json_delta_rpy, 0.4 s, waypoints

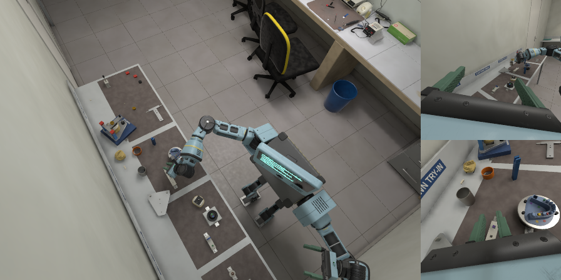R 624 -447 945, 33 -68 -65, -90 -45 1, 24. L 346 386 1273, 67 -73 -7, -71 -62 -33, 110. Base. Camera 779 183 2513, -28 -36 -89, -84 54 4

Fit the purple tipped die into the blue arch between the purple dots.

{"right": {"position": {"x": 6.8, "y": 2.5, "z": -52.4}, "rotation": {"roll": 0.0, "pitch": -0.3, "yaw": -27.2}}, "left": {"position": {"x": 0.1, "y": -0.1, "z": -0.1}}, "base": {"forward": -0.2, "left": -0.1, "turn_left": 0.0}}
